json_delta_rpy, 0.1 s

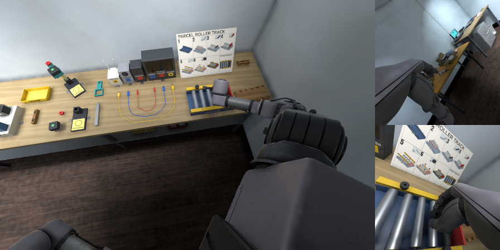R 314 -620 130, 0 0 -100, 29 -96 0, 22, tips 16 27 124, 22 65 125, 5 64 125, -12 43 56, -28 40 51. L 436 496 297, -26 37 -89, 11 -91 -41, 96, tips 15 12 123, 26 -105 124, 5 -106 125, -16 -106 122, -40 -102 103. Base. Head -60 68. Camera 189 -49 924, 19 -32 -93, -87 -50 0

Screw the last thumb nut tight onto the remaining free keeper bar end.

{"right": {"position": {"x": 1.5, "y": 4.0, "z": 0.2}, "rotation": {"roll": 0.0, "pitch": 0.0, "yaw": 7.2}, "grip": 0.07}}
